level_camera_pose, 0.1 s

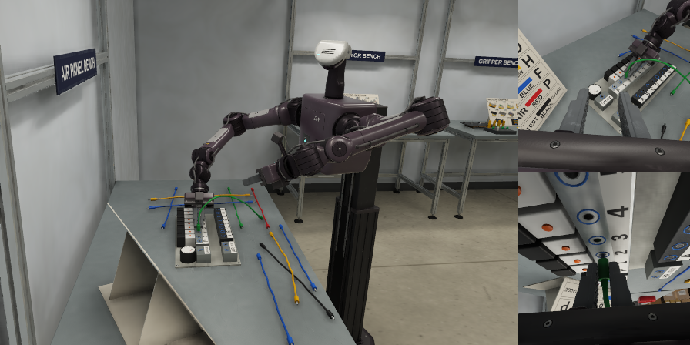R -189 673 1481, 7 71 -70, 99 0 10, 12. L 0 396 1194, -69 47 54, 61 0 79, 33. Base. Camera 742, 2 30 95, 100 -5 0
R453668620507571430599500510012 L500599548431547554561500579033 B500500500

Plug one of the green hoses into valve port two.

R453670621507572431599500510000
